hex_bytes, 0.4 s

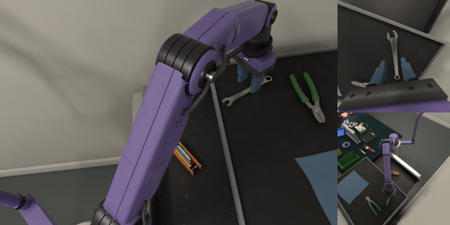R 160 540 414, 5 100 -3, -54 5 84, 40. Camera 1553, -11 85 52, 99 12 0

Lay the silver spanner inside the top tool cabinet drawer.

7607F37F177C84B84A934
